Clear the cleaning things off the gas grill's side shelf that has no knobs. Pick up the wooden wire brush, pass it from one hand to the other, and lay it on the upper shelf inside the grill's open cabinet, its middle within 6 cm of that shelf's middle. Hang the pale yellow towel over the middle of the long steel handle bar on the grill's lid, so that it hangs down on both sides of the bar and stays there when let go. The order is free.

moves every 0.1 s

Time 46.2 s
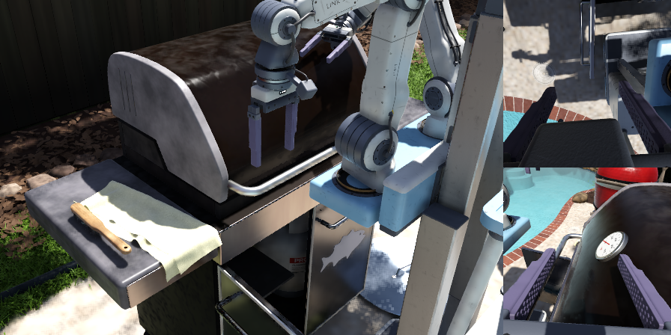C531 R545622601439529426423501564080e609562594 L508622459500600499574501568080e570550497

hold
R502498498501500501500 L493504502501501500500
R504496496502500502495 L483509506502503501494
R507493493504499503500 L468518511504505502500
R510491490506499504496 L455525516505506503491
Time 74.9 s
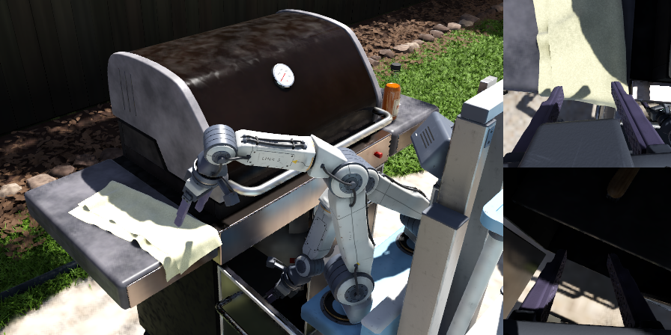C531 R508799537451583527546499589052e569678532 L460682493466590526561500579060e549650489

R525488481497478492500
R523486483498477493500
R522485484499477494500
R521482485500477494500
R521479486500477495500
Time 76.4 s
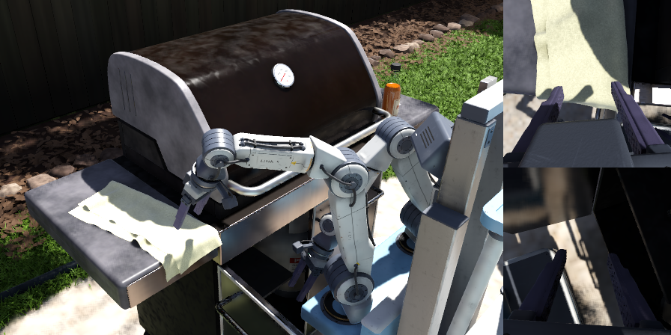C531 R530776523459590486469501595052e595656544 L459684494466590526561500579060e550650489

R521453497499480503500 L489527507
R524443498498478504500 L488530508500500499500
R525438499497479505500 L490527508
R524436499495481506500 L492522506
R521440499495485506500 L494515504
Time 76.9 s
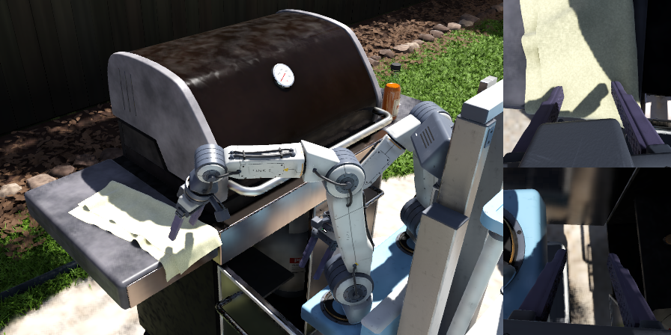C531 R540752521460587470441500581052e620649552 L455696497467591526561500579060e548650489

R518449500495488505500 L496511503
R512465500497492504500 L497507502
R507481500
hold
hold
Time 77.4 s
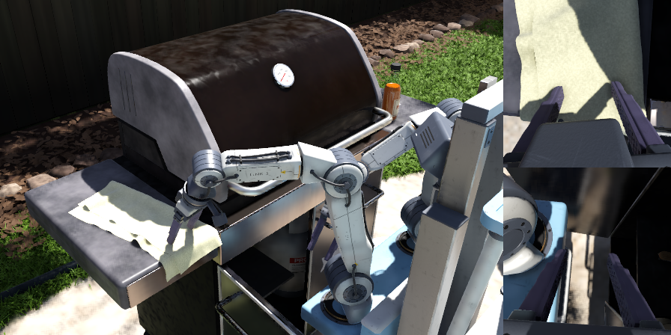C531 R545738521459583462432500574052e635649555 L454699498467591526561500579060e547650489

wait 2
L500501500
L500502500
L500504500
L500505500
L500506500
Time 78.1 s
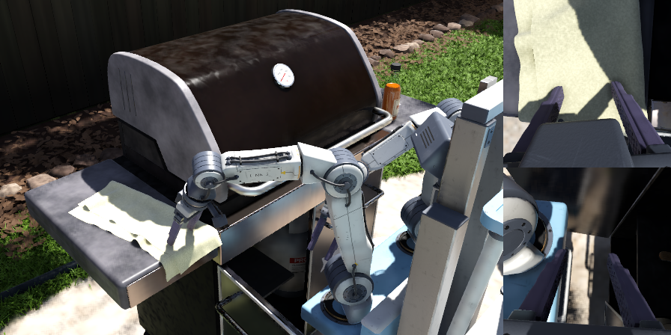C531 R545738521459583462432500574052e635649555 L453700498467591526561500579060e547650489

L501506500500500500497
L500507500
L500506500
L500505500
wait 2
L501504500500500499490
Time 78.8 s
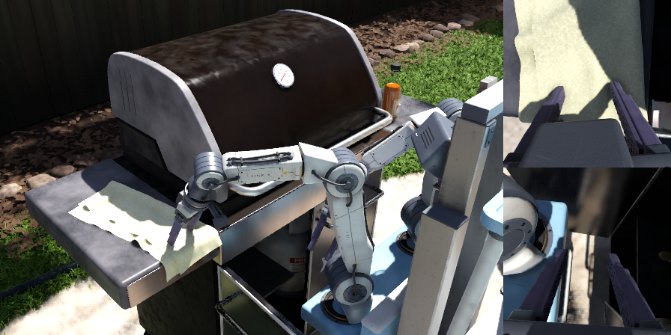C531 R545738521459583462432500574052e634649555 L454700498466590526561500579058e548650489

L501504500499500498490
L501504500499500498490
L500505500499500498490
L500505500500500498490
L500505500500500498490
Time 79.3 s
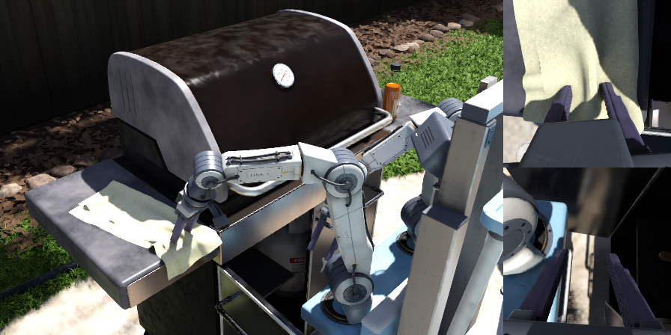C531 R545738521459583462432500574052e634649555 L454700498467591525561500579038e547650489

L500505500499500498490
L501505500499500498490
L501505500499500498490
L501505499499500498490
hold
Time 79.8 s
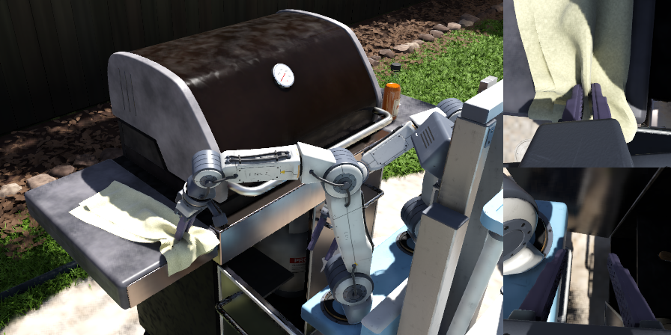C531 R545738521459583462432500574052e634649555 L454700497468591525561500579010e547650489

L500505500499500499495
L500505500499500498495
hold
hold
hold
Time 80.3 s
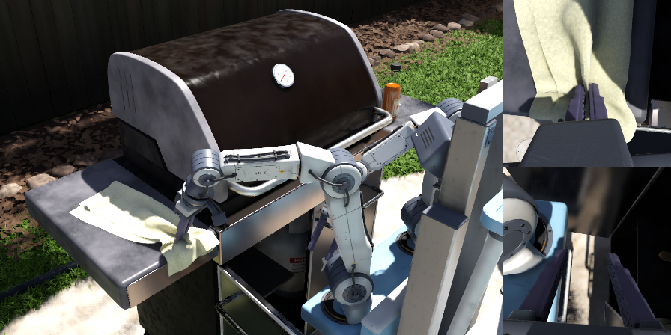C531 R545738521459583462432500574052e634649555 L454700497468592524561500579005e546650489

L501505500500500499490
hold
hold
L500505500
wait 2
R500499500 L500504500
R500497500e500497500 L500501500e498497500
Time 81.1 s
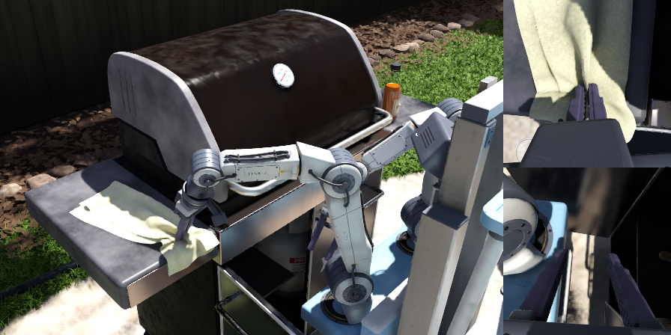C531 R545738521459583462432500574052e635649555 L454700497469592524561500579003e546650489

R500492500e500492500 L500497500e498493500
R500488500e500487500 L500492500e499487500
R500483500e500482500 L500485500e499482500
R500479500e499478500 L500479500e500478500
R500474500e500475500 L500474500e500475500
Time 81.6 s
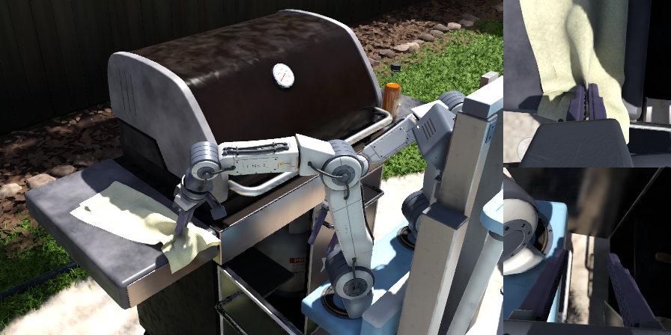C531 R545732521459583462432500574052e635644555 L454695497469592524561500579003e546645489

R500470500e501474500 L500470500e499474500
R500468500e503474500 L500468500e499474500
R500469500e503474500 L500469500e499474500
R500471500e501474500 L500471500e499474500
R500473500e500473500 L500473500e500473500
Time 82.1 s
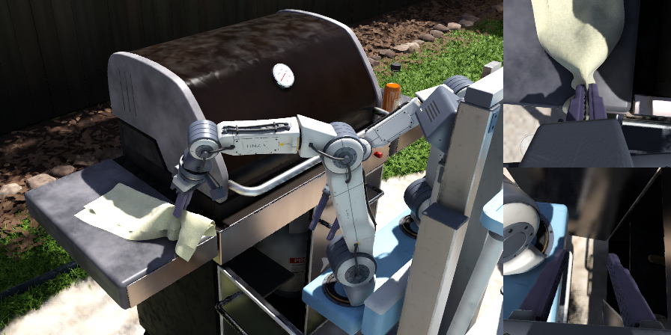C531 R545720521459583462432500574052e636633555 L454683497469592524561500579003e546634489

R500474500e499473500 L500474500e500473500
R500474500e499473500 L501473500e500473500
R500475500e499473500 L501474500e500473500
R500473500e500473500 L500473500e500473500
R500474500e499473500 L500474500e499473500
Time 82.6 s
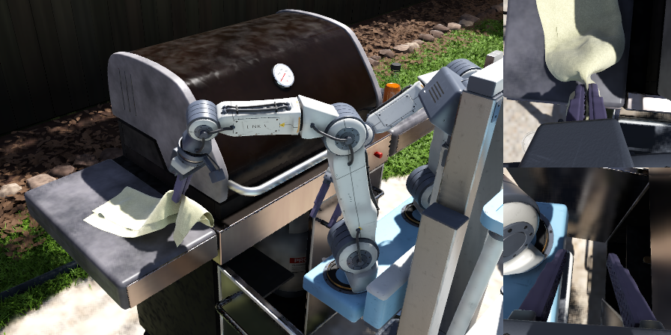C531 R545708521459583462432500574052e635622555 L454671497469592524561500579003e546623489

R500472500e500473500 L500473500e499473500
R500473500e500473500 L500473500e500473500
R500472500e500473500 L500472500e499473500
R500473500e500473500 L500472500e500473500
R500474500e500473500 L500473500e500473500
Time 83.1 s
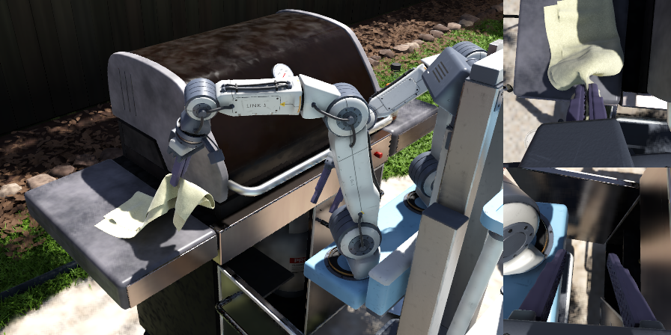C531 R545697521459583462432500574052e636610555 L454661497469592524561500579003e546611489

R500474500e499473500 L500474500e500473500
R500473500e500473500 L500473500e500473500
R500473500e500473500 L500473500e500473500
R500474500e500473500 L500474500e500473500
R500473500e500473500 L500473500e500473500
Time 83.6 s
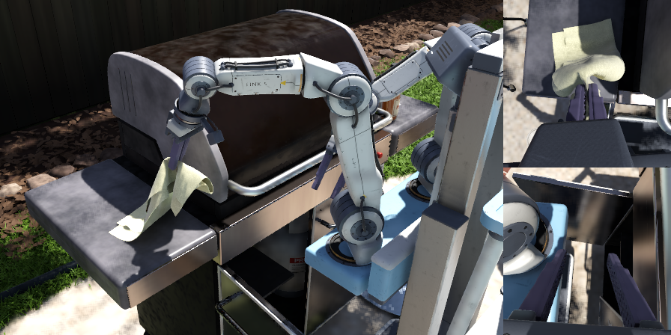C531 R545685521459583462432500574052e635599555 L454649497469592524561500579003e546600489

R500472500e500473500 L500473500e500473500
R500473500e500473500 L500473500e500473500
R500473500e500473500 L500473500e500473500
R500474500e500473500 L500474500e500473500
R500474500e500473500 L501473500e500473500
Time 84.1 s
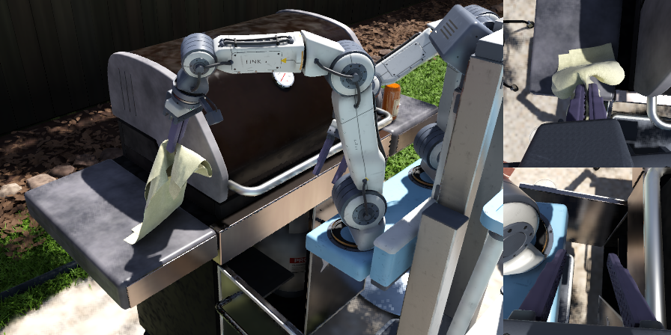C531 R545674521459583462432500574052e635588555 L454637497469592524561500579003e546589489

R500473500e500473500 L501473500e500473500
R500473500e500473500 L500472500e500473500
R500473500e500473500 L500473500e499473500
R500473500e500473500 L500473500e499473500
R500473500e500473500 L500473500e499473500
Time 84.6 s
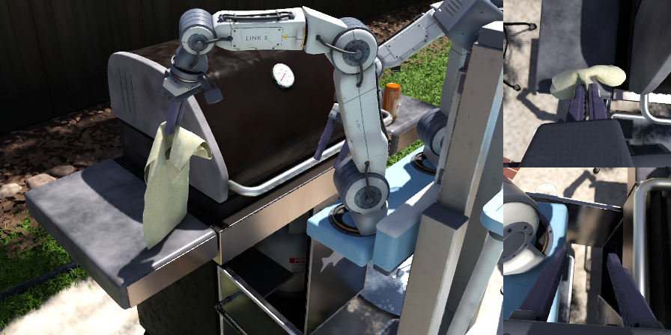C531 R545663521459583462432500574052e635577555 L454626497469592524561500579003e546578489

R500473500e500473500 L500473500e500473500
R500474500e499473500 L500474500e500473500
R500478500e498473500 L500477500e500473500
R500482500e497475499 L500482500e500475500
R500487500e497482500 L500487500e500482500
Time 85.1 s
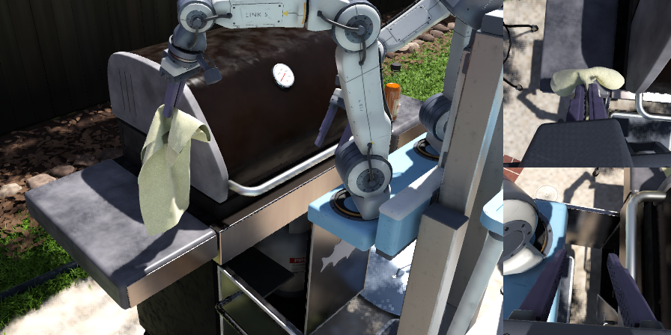C531 R545653521459583462432500574052e635565555 L454616497469592524561500579003e546566489

R501491500e499489500 L500492500e500489500
R501496500
hold
hold
hold
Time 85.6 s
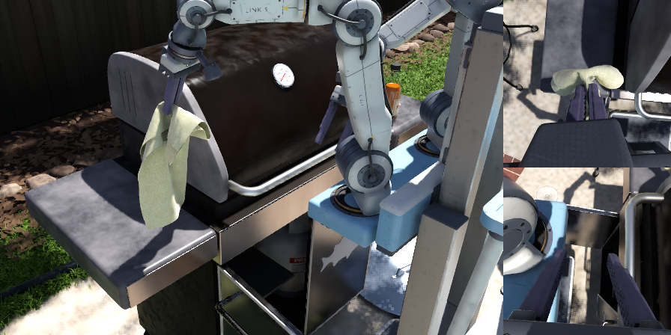C531 R545652521459583462432500574052e634563555 L454615497469592524561500579003e546564489

hold
hold
hold
hold
hold
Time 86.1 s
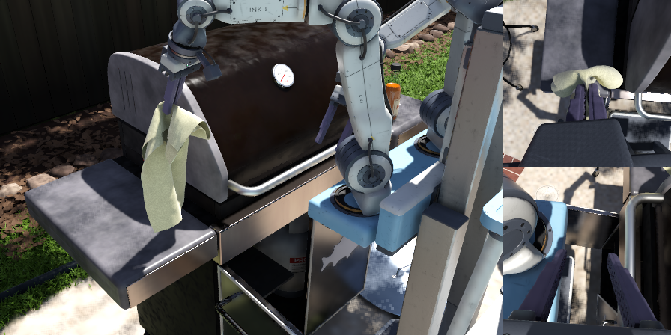C531 R545652521459583462432500574052e634563555 L454615497469592524561500579003e546564489

hold
hold
hold
hold
hold
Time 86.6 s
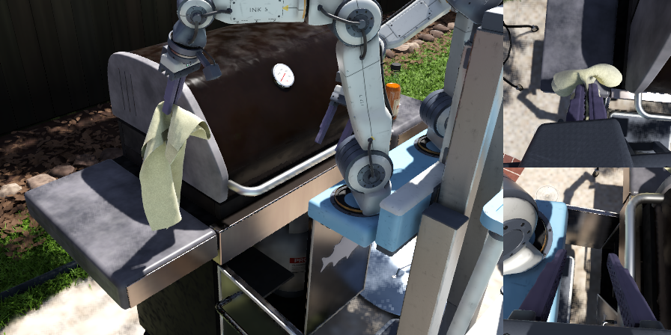C531 R545652521459583462432500574052e634563555 L454615497469592524561500579003e546564489

hold
hold
hold
hold
hold
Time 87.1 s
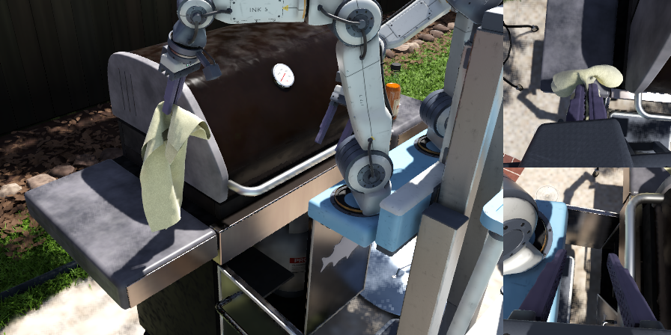C531 R545652521459583462432500574052e634563555 L454615497469592524561500579003e546564489

hold
hold
hold
hold
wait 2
R504500512500498499500 L508489499499501499500
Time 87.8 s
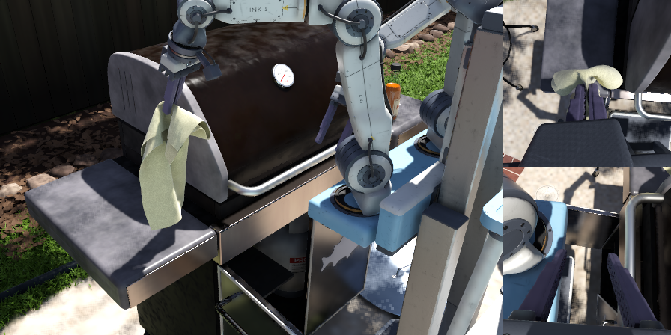C531 R545652521459583462432500574052e634563555 L454615497469592524561500579003e546564489

R508500526500495499500 L516476499499502499500
R515499544499492499500 L527460499498504498500
R521497555498489501500 L536452502498505497500
R525495562497489502500 L545452509497506496500
R528493564496490504500 L551458519496506496500
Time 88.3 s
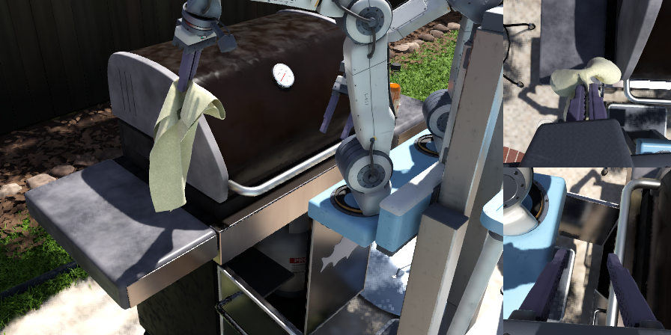C531 R552651538463582456425502566052e637563552 L465600498473594523565500576003e552563490

R530492564495493505500 L554469531496505495500
R532490563495495505500 L555480539496504495500
R534488561494499506500 L555489544496504494500
R535486560493501506500 L555494547496504494500
R537485559492504506500 L554496548496504494500
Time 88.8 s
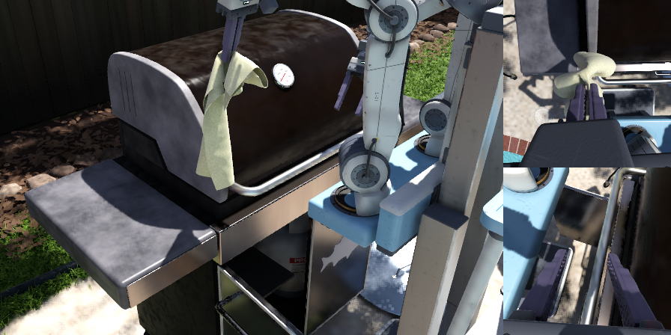C531 R565646564459574447421500561052e632563549 L488592513481596518570501572003e565562490

R538484558492506506500 L553497549496503495500
R540482557492507506500 L553498549497503496500
R541481556491508507500 L553498549498502497500
R541480556491507507500 L553498550499502498500
R540480554491507508500 L553498551500502499500
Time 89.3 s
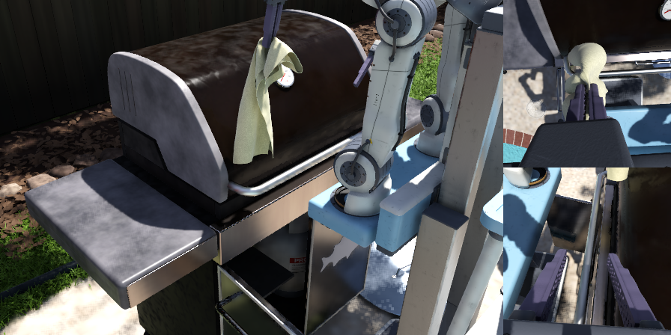C531 R582639588446563443427500569052e627563561 L510590533486598513572501569003e569563484

R536483547492506507500 L552499551501502500500
R530487537493505506500 L552499551503501501500
R520492523496503504500 L552500551504501502500
L552500552505500503500
L551500553505500503500
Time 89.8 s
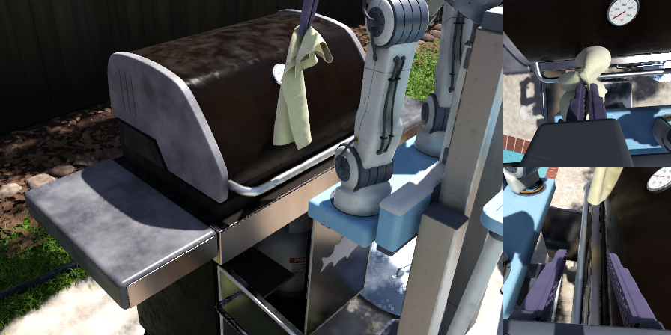C531 R593634601438553442432500573052e629565574 L530590551484597516573501568003e563563482

L550500552505500503500
L544500546505501503500
L536500536
L522500523
L511500512501500500500
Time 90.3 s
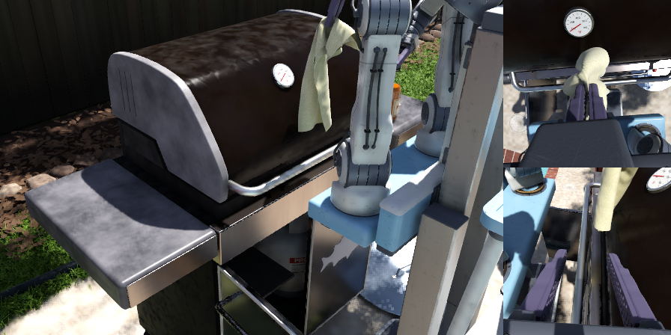C531 R593633602438553442432500573052e629565574 L549590570479595522573500568003e560562491

L504500504501500500500
L501500501
hold
hold
hold
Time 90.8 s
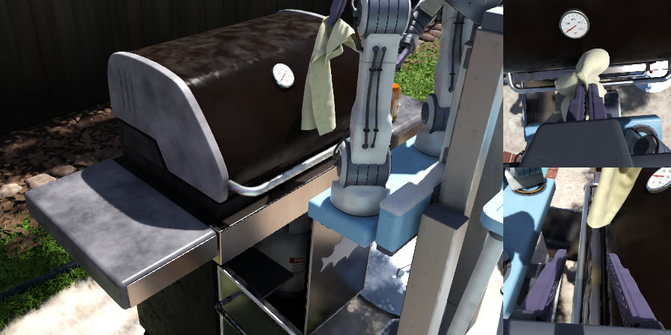C531 R593633602438553442432500573052e629565574 L550590571479595523573500568003e560562492

hold
hold
hold
hold
hold
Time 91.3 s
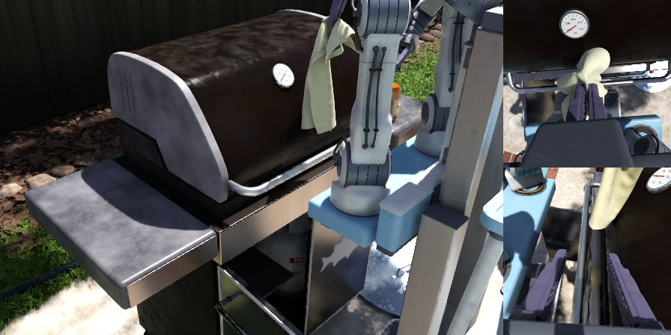C531 R593633602438553442432500573052e629565574 L550590571479595523573500568003e560562492

hold
hold
hold
hold
hold
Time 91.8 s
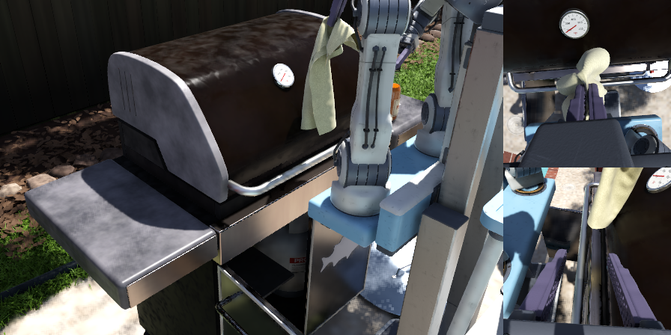C531 R593633602438553442432500573052e629565574 L550590571479595523573500568003e560562492

hold
hold
hold
hold
hold
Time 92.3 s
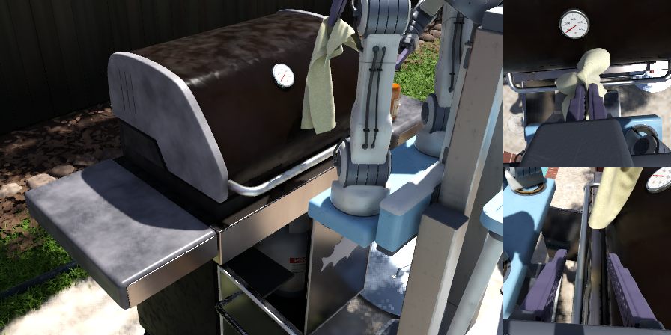C531 R593633602438553442432500573052e629565574 L550590571479595523573500568003e560562492

hold
hold
hold
hold
hold
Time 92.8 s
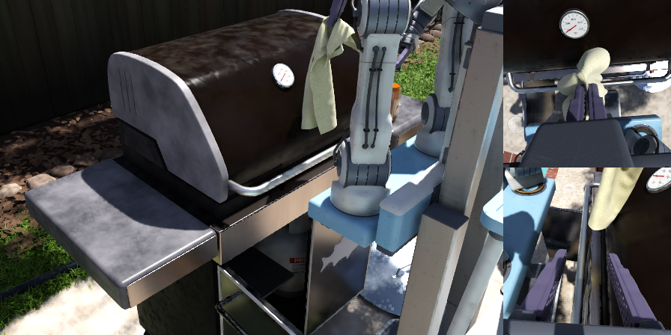C531 R593633602438553442432500573052e629565574 L550590571479595523573500568003e560562492

hold
hold
hold
hold
hold
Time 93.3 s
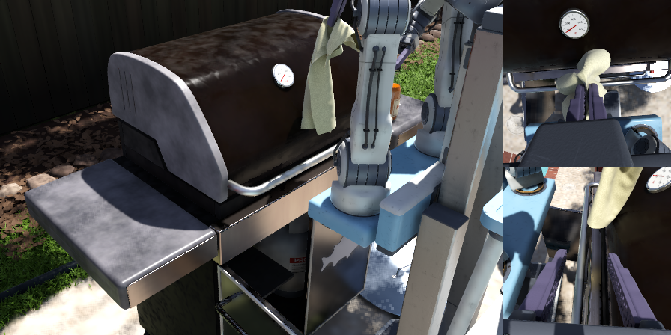C531 R593633602438553442432500573052e629565574 L550590571479595523573500568003e560562492

hold
hold
hold
hold
hold
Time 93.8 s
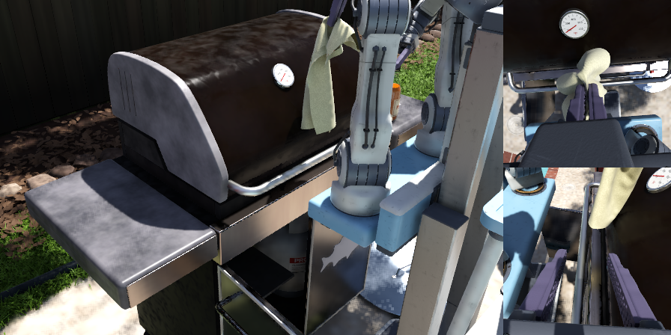C531 R593633602438553442432500573052e629565574 L550590571479595523573500568003e560562492

hold
hold
hold
hold
hold
hold
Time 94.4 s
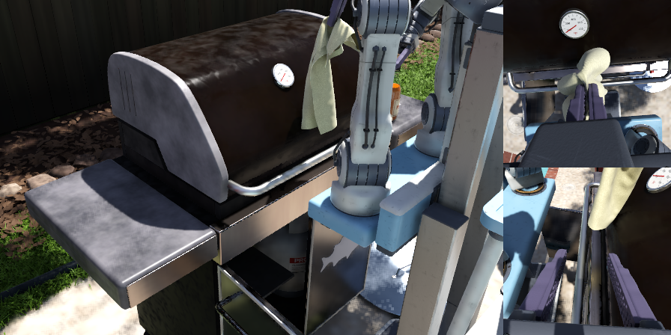C531 R593633602438553442432500573052e629565574 L550590571479595523573500568003e560562492

hold
L498508502
L496517504
L495530505
L496539504499500499500
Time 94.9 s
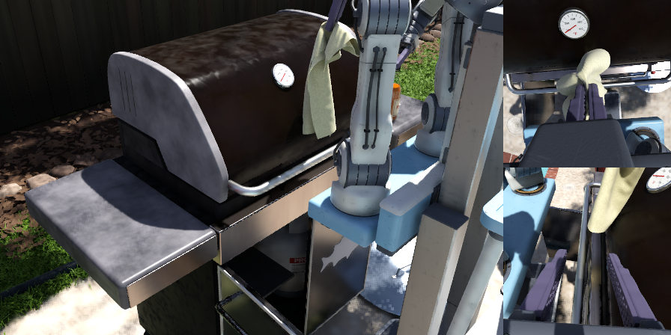C531 R593633602438553442432500573052e629565574 L549595572479595522573500568003e560562491

L499546501498500498500
L503549496497500497500
L510550489496500496500
L516551483494500495500
L519552481493500493500
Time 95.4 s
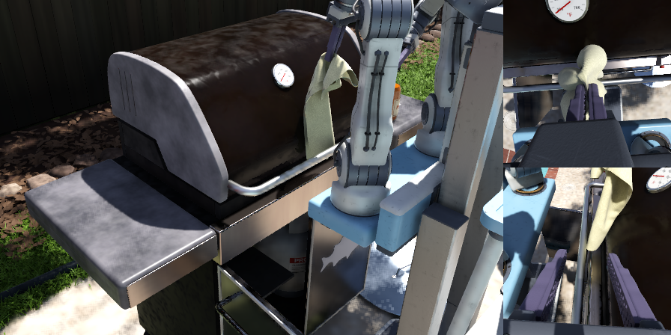C531 R593633602438553442432500573052e629565574 L551615570483597518573500568003e560563486

L518554481492500492500
L515556484492500492500
L512557487492500492500
L511557488491500492500
L512556488491500491500
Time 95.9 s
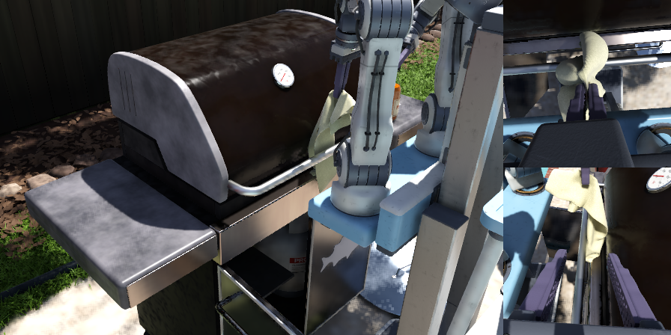C531 R593633602438553442432500573052e629565574 L558639564494600506573500568003e560562488

L516551483491500491500
L521546477491500490500
L526540472491500490500
L527537471491500491500
L523537476492500492500
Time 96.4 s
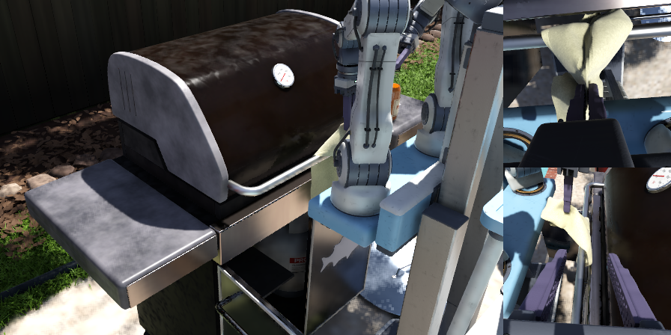C531 R593633602438553442432500573052e629565574 L566658554507599492573500568003e560562493

L518539482493500494500
L511542489495500495500
L507543493496500496500
L503544496497500497500
L502543497498500497500
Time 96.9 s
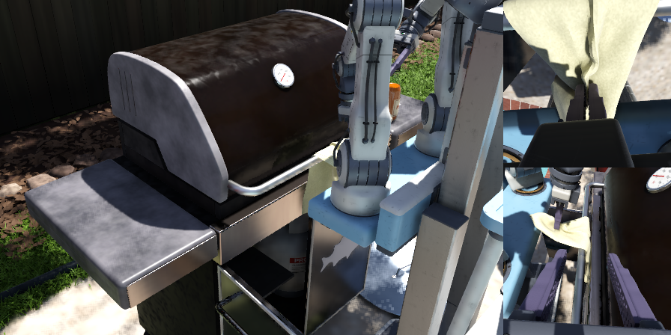C531 R593633602438553442432500573052e629565574 L571676549514598484573501568003e561564505

L502537498498500498500
L501529498
L501518499
L500509499
hold
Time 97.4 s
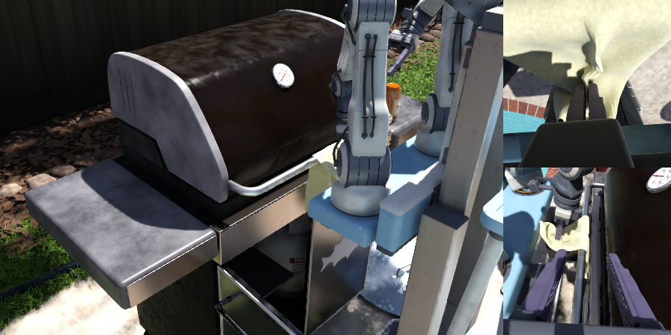C531 R593633602438553442432500573052e629565574 L572687548516597482573501568003e561566516

hold
hold
hold
hold
hold
